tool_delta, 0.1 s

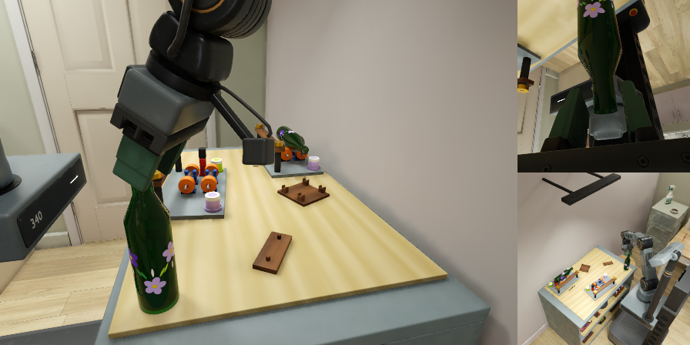R -122 110 294, -49 87 12, -23 0 -97, 36. Base. Camera 317, 0 37 93, 100 -1 0

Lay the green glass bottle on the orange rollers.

R500501520500500500500 B500500500
